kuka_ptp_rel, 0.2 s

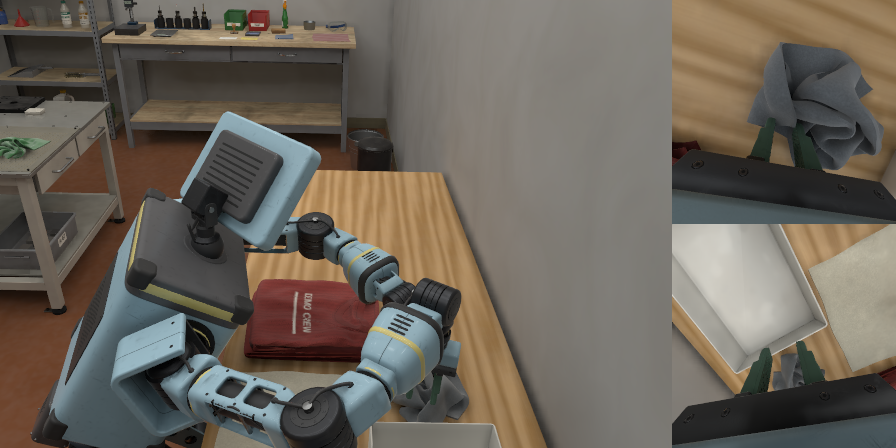R joints 143 51 -94 93 -77 107 -19, 521 -327 219, -5 -7 -100, -88 48 1, 35. L joints 124 -7 -99 59 86 -77 59, 599 -89 47, 21 -3 -98, -14 -99 0, 25. Torso joints 342. Base. Camera 184 -1069 1041, 18 85 -49, 98 -20 2

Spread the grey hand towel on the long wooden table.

L: PTP_REL {A1 0.00, A2 0.05, A3 0.00, A4 0.02, A5 -0.01, A6 0.01, A7 -0.03}
L: GRIP(25.5)
